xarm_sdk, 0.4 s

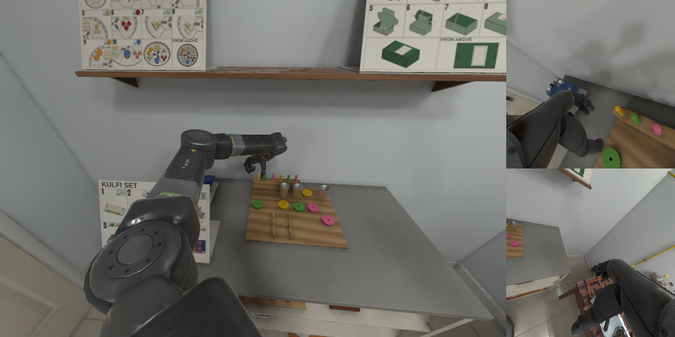R 354 -237 586, -1 1 -100, 100 0 -1, 96, tips 15 -12 123, 21 106 124, 4 106 125, -13 107 122, -28 104 102. L 480 569 164, -1 0 -100, 25 -97 0, 56, tips 15 -11 124, 24 -82 125, 7 -82 125, -10 -40 66, -21 -39 60. Base. Head 50 35. Camera 49 69 664, 52 63 -58, 77 -64 0
right.set_servo_cartesian([354.5, -237.5, 585.6, -179.6, -0.4, 90.0])
right.set_gripper_position(850)
right.move_thumb(15.0, -12.0, 123.1)
right.move_index(21.1, 105.7, 124.2)
right.move_middle(4.0, 106.3, 125.3)
right.move_ring(-12.5, 106.7, 121.6)
right.move_little(-28.1, 104.4, 102.2)
left.set_servo_cartesian([479.6, 569.3, 163.7, 179.9, 0.3, 14.6])
left.set_gripper_position(495)
left.move_thumb(14.9, -11.4, 124.4)
left.move_index(24.1, -82.4, 125.3)
left.move_middle(6.6, -82.2, 125.4)
left.move_ring(-9.7, -39.8, 66.1)
left.move_little(-21.3, -39.2, 59.7)
base.move(0.0, 0.0, 0.0)
head.move(50.4, 35.5)

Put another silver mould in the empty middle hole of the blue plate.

right.set_servo_cartesian([353.0, -237.2, 586.3, -179.7, -0.4, 90.1])
left.set_servo_cartesian([478.3, 570.0, 163.9, 179.9, 0.3, 14.7])
left.set_gripper_position(499)
left.move_thumb(14.6, -11.0, 124.4)
left.move_index(24.1, -82.5, 125.3)
left.move_middle(6.6, -82.4, 125.5)
left.move_ring(-9.7, -39.8, 66.0)
left.move_little(-20.8, -39.3, 59.1)
base.move(56.3, -61.9, -4.2)
